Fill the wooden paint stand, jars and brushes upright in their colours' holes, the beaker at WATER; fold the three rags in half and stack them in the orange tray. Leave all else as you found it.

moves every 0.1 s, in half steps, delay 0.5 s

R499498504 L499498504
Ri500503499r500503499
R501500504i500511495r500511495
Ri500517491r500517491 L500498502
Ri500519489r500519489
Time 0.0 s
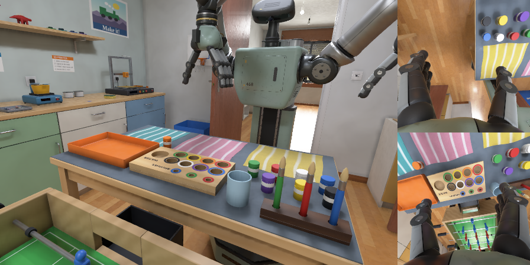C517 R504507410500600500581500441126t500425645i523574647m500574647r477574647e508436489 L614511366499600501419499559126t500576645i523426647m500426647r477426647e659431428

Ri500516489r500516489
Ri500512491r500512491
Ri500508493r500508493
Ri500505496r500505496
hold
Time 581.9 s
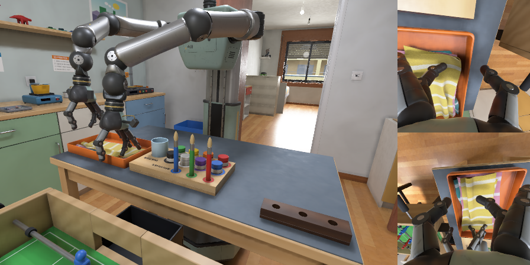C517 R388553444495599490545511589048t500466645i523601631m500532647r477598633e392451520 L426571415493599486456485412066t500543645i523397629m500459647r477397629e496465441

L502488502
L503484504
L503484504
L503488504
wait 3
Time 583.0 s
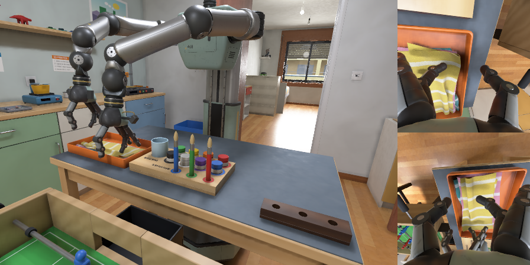C517 R388553444495599490545511589048t500466645i523601631m500532647r477598633e392451520 L426568415493599486456485412066t500543645i523397629m500459647r477397629e497463440

L497488517505500497500t500488500m500511500
L494486522505500497500t500488500m500512500
L493490524505500497500t500488500m500512500
L493496526507500496500t500496499m500507498
L493500526509500496500t500499500m500501500
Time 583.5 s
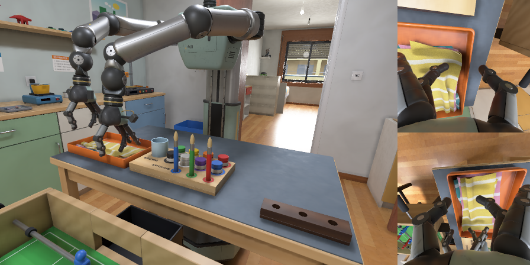C517 R388553444495599490545511589048t500466645i523601631m500532647r477598633e392451520 L426567417494599487455486412056t500538645i523397629m500464647r477397629e496462440

L493500526507500496500t500498500m500502500
L495500526507500496500t500497499m500504499
L495500526507500496500t500490497i500503502m500514495r500503502
L497500523505500497500t500498500i500500499m500501500r500500499
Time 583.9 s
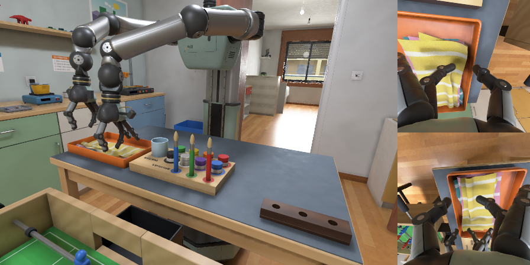C517 R388553444495599490545511589048t500466645i523601631m500532647r477598633e392451520 L424565421496600492455491411029t500525645i523397629m500478647r477397629e494462443

L496502521506500499500t500497500i500501500m500503500r500500499
L498504519506500499500t500502502i500498498m500494503r500498498
L501508514t500501501i500499500r500499500
L502510510
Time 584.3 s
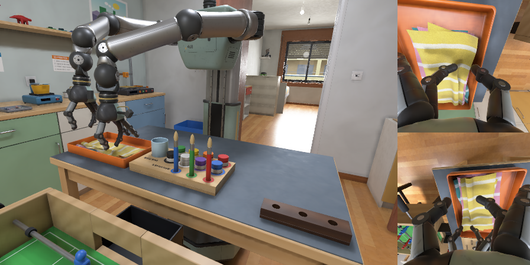C517 R388553444495599490545511589048t500466645i523601631m500532647r477598633e392451520 L422566426499600498455498411024t500523644i523398629m500482646r477398629e489464448

L505512505i500499500
L507510503500500500500
L507510503
L507508503
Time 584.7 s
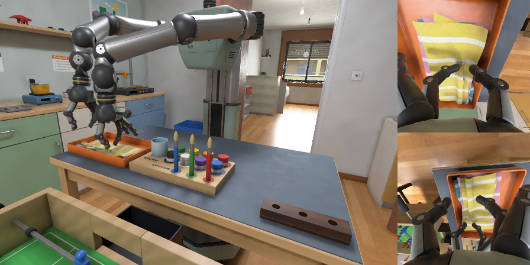C517 R388553444495599490545511589048t500466645i523601631m500532647r477598633e392451520 L420567431501600502455502411019t500520645i523398629m500484646r477398629e485466454

L507506503r500500499
L507504503
L507504505r500499499
hold
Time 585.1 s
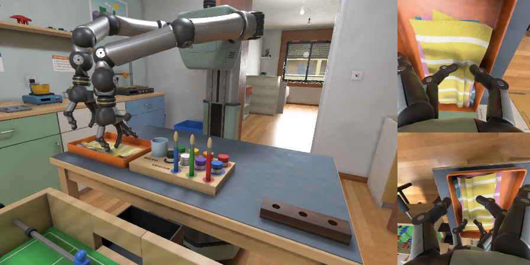C517 R388553444495599490545511589048t500466645i523601631m500532647r477598633e392451520 L420570431501600502455502411022t500520645i523398630m500481647r477398630e484469457

Lr500497498
L506498501r500497497
Lr500498498
hold
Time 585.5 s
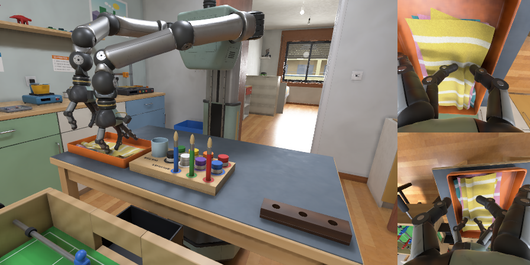C517 R388553444495599490545511589048t500466645i523601631m500532647r477598633e392451520 L420572431501600502455503411022t500520645i523399630m500481647r477401632e483470459

hold
hold
hold
L511496506
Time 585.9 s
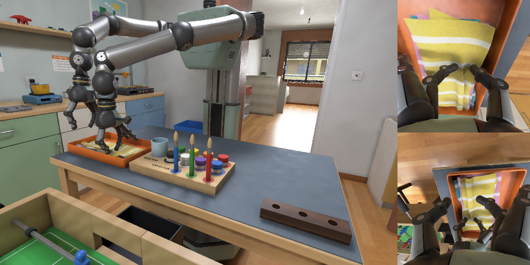C517 R388553444495599490545511589048t500466645i523601631m500532647r477598633e392451520 L420572431501600502455502411022t500520645i523399630m500481647r477398630e483471459

hold
L511496502
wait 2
L507498503
L507500503
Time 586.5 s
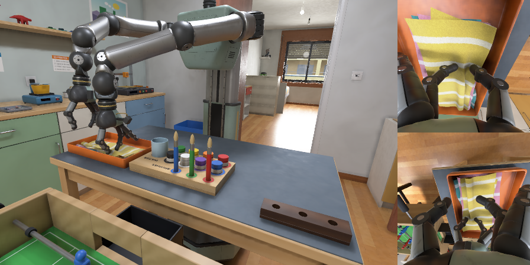C517 R388553444495599490545511589048t500466645i523601631m500532647r477598633e392451520 L420572432501600502455502411022t500520645i523399630m500481647r477398629e483471458

L507502503
hold
hold
hold
Lt500499500i500499499m500501500
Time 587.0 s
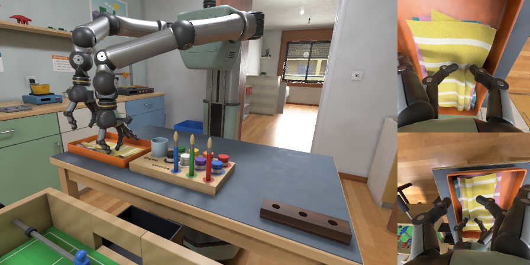C517 R388553444495599490545511589048t500466645i523601631m500532647r477598633e392451520 L420572431501600502455502411022t500520645i523399630m500481647r477398629e484470457

Lt500496500m500505500
Lt500495500
Lt500495500m500505500
Lt500495500m500505500
Lt500495500m500505500
Lt500495500m500506500
Lt500495500m500506500
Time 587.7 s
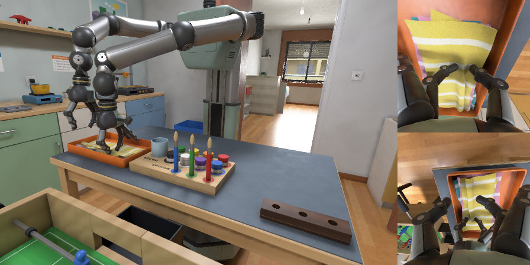C517 R388553444495599490545511589048t500466645i523601631m500532647r477598633e392451520 L420572431501600502455502411019t500519645i523399631m500482647r477398629e484471458

Lt500495500m500506500
Lt500495500m500506499
Lt500495500m500507499
Lt500494500m500508499
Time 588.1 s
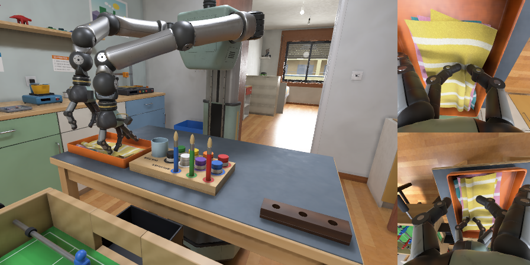C517 R388553444495599490545511589048t500466645i523601631m500532647r477598633e392451520 L420572431501600502455502411008t500514645i523399631m500489647r477398629e484471458

Lt500493497m500511495r500501501
Lt500486493i500502501m500521489r500505505
Lt500480490i500505504m500530483r500506505
L506498501t500480490i500507505m500530483r500506505
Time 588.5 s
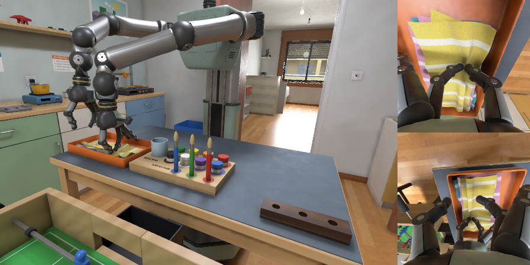C517 R388553444495599490545511589048t500466645i523601631m500532647r477598633e392451520 L420572431501600502455502411000t500510646i523399631m500492648r477398629e484471458

Li500505504r500506505
Li500503502r500506505
Li500501501r500507505
hold
Li500502501
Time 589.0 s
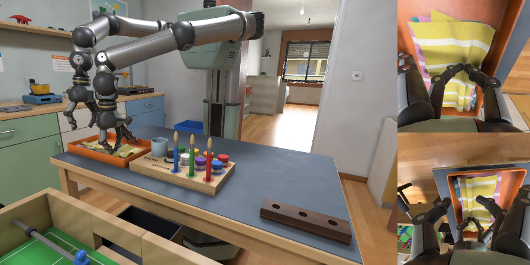C517 R388553444495599490545511589048t500466645i523601631m500532647r477598633e392451520 L420572431501600502455502411000t500509646i523405636m500493648r477402633e484471458

Li500501501r500503502
L506496501502500500500i500501501r500503502
Li500502501
Li500501500r500501500
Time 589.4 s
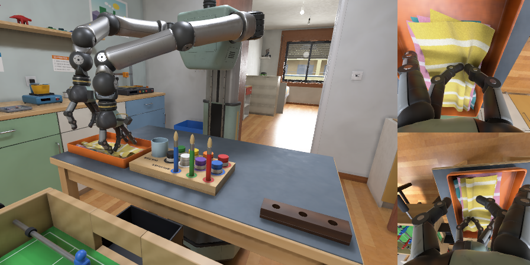C517 R388553444495599490545511589048t500466645i523601631m500532647r477598633e392451520 L420572431501600502455502411000t500509646i523410639m500493648r477409639e483471458

L507498505i500499499
Lr500501500
Lr500504502
Lr500505503
L507496505r500505502
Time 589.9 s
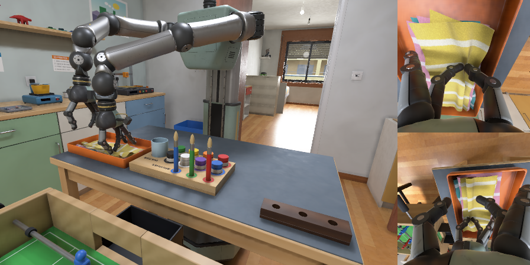C517 R388553444495599490545511589048t500466645i523601631m500532647r477598633e392451520 L420572431501600503455503411000t500509646i523412641m500493648r477413642e482472460

L507494503
L508494500
L508494500r500502501
L508494498
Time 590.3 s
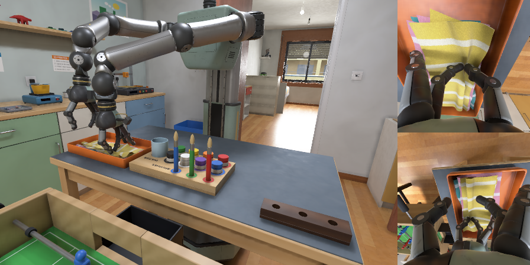C517 R388553444495599490545511589048t500466645i523601631m500532647r477598633e392451520 L420572431501600503455503411000t500509646i523416643m500493648r477415642e482472460

L507492496
L507494496
L507496496
L507496496e498502502
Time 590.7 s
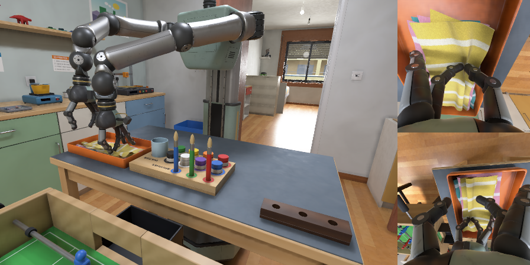C517 R388553444495599490545511589048t500466645i523601631m500532647r477598633e392451520 L420572431501600503455503411000t500509646i523416643m500493648r477421644e482472460

L507494494e500498498
L507496494e500500500
L507496494e498502502
L507496496e498502502
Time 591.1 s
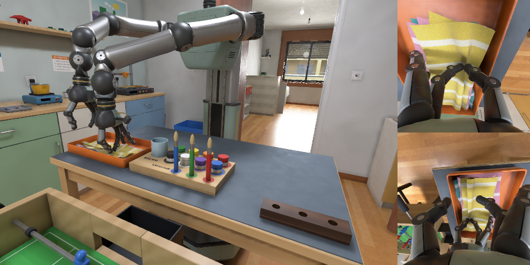C517 R388553444495599490545511589048t500466645i523601631m500532647r477598633e392451520 L420571430501600503455503411000t500509646i523416643m500493648r477422645e482472460

L508498498e499506504
Le499506504
hold
hold
